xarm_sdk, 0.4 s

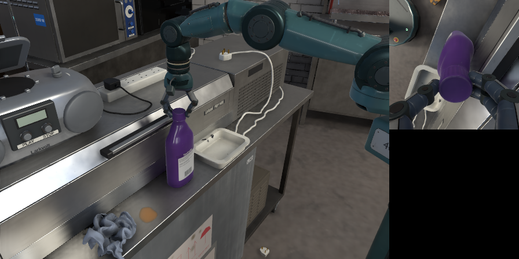R 420 -479 247, 0 -1 -100, 82 -57 0, 30, tips 0 -22 122, 10 23 123, -10 23 123. Camera 705 253 670, -35 -78 -52, -91 41 0
arm.set_servo_cartesian([420.2, -478.9, 247.4, 179.7, 0.2, 55.2])
arm.set_gripper_position(243)
arm.move_thumb(0.0, -22.1, 121.5)
arm.move_index(9.7, 22.6, 122.6)
arm.move_middle(-9.7, 22.6, 122.7)

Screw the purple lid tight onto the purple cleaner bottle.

arm.set_servo_cartesian([420.1, -476.1, 236.5, 180.0, -0.4, 8.1])
arm.set_gripper_position(124)
arm.move_thumb(0.0, 2.1, 111.8)
arm.move_index(9.7, 3.6, 116.8)
arm.move_middle(-9.7, 3.5, 116.8)
